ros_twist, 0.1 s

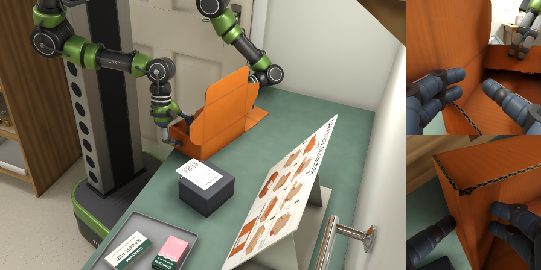R 402 -74 58, 34 38 -86, 1 91 41, 35, tips 0 -27 144, 12 26 146, -12 23 146. L 441 131 83, 36 -93 -5, -92 -35 -16, 19, tips 0 18 145, 12 -17 146, -12 -19 147. Base. Camera 1133 -834 908, -51 59 -62, 75 67 2

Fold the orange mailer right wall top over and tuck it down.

right_twist: {linear: {x: -0.001, y: -0.004, z: -0.028}, angular: {x: -0.30, y: 0.06, z: 0.08}}
right_gripper: {position: 0.032}
right_thumb: {thumb_x: 0.000, thumb_y: 0.000, thumb_z: 0.000}
right_index: {index_x: 0.000, index_y: 0.000, index_z: 0.000}
right_middle: {middle_x: 0.000, middle_y: 0.000, middle_z: 0.000}
left_twist: {linear: {x: 0.000, y: 0.000, z: 0.000}, angular: {x: 0.00, y: 0.00, z: 0.00}}
left_gripper: {position: 0.019}
left_thumb: {thumb_x: 0.000, thumb_y: 0.000, thumb_z: 0.000}
left_index: {index_x: 0.000, index_y: 0.000, index_z: 0.000}
left_middle: {middle_x: 0.000, middle_y: 0.000, middle_z: 0.000}
cmd_vel: {linear: {x: 0.000, y: 0.000}, angular: {z: 0.00}}
